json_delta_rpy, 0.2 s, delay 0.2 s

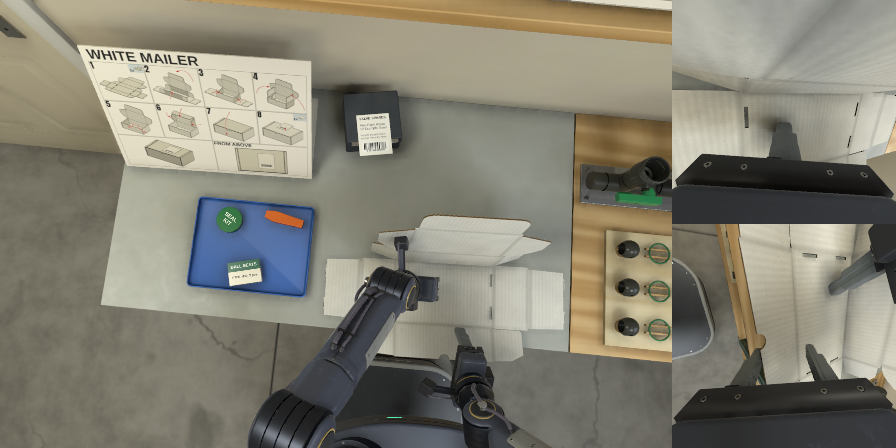R 350 -48 31, 50 1 -87, 87 2 50, 61. L 472 36 16, 9 -38 -92, -1 -93 38, 0. Base. Camera 427 214 1078, 15 1 -99, 9 -100 0

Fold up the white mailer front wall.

{"right": {"position": {"x": 14.2, "y": 0.2, "z": 15.4}, "rotation": {"roll": 0.3, "pitch": 0.5, "yaw": 0.1}, "grip": 0.54}}
